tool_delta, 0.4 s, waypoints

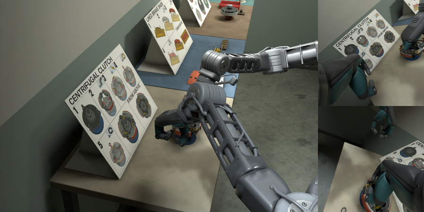R 128 722 990, 1 100 0, -72 0 -70, 11, tips 17 28 106, 18 64 108, 6 43 74, -10 40 66. L 40 642 795, 0 100 -1, 80 0 -60, 7, tips 17 -31 107, 18 -63 108, 6 -43 74, -10 -40 66. Base. Camera 802, 0 55 84, 100 -1 0

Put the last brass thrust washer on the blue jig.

R483467478500500490499t500501500i500500500m500501501r500500500 L500500500t500500500i500500500m500500500r500500500
